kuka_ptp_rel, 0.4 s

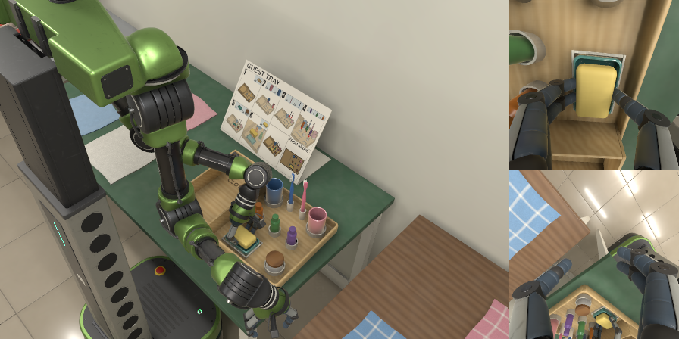R joints 103 -4 118 37 -95 122, 64 -596 151, 0 0 -100, -82 57 0, 65, tips 0 -42 146, 12 41 147, -12 41 147. L joints -63 31 53 36 -100 67, 262 -285 45, 0 0 -100, -100 -4 0, 47, tips 0 33 145, 12 -31 147, -12 -31 146. Torso joints 687. Base. Camera -362 -972 1312, 49 49 -72, 72 -70 0

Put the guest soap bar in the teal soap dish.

R: PTP_REL {A1 -0.03, A2 0.02, A3 -0.05, A4 -0.02, A5 0.03, A6 0.01}
R: GRIP(66.1)
L: PTP_REL {A1 0.00, A2 0.06, A3 0.07, A4 0.02, A5 -0.12, A6 0.09}
L: GRIP(46.3)
L: SET_thumb({thumb_x 0.0, thumb_y 14.0, thumb_z 3.5})
L: SET_index({index_x 0.0, index_y -12.8, index_z 2.8})
L: SET_middle({middle_x 0.0, middle_y -11.1, middle_z 2.3})
